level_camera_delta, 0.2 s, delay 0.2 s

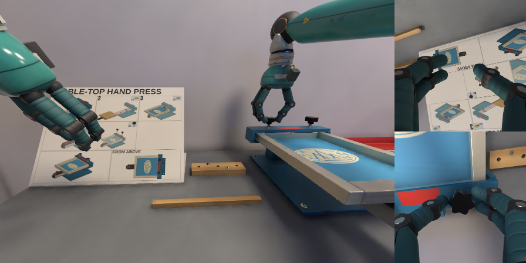R 232 77 409, -1 100 1, -100 -1 2, 33, tips 0 -25 145, 12 23 146, -12 27 146. L -210 75 219, 9 88 46, -95 -7 31, 34, tips 0 26 145, 12 -25 146, -12 -25 146. Base. Camera 1071, 0 29 96, 100 0 0

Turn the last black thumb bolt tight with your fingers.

R498500502501389500509t500494500i500505500m500500500 L500500500500500500501t500499500i500500500m500500500 B500500500
